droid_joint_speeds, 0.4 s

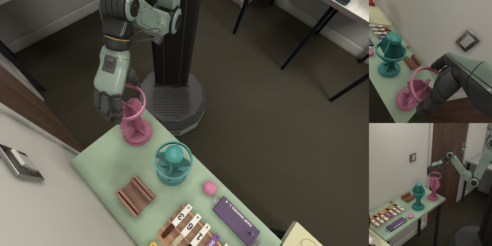R joints 23 7 131 4 -100 1, 524 -153 280, 3 5 -100, 93 -37 1, 115, tips 19 -14 146, 27 125 149, 5 125 149, -16 119 145. Torso joints 727. Base. Camera 832 -22 824, -39 8 -92, 2 100 8

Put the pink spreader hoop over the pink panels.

[0.08, -0.11, -0.06, 0.14, 0.19, 0.01, 0.09, 0.000, -0.010, -0.003, 0.000, 0.005, -0.003, 0.001, 0.001, -0.001, 0.000, 0.000, 0.000, 0.000, 0.000, 0.000, 0.000]
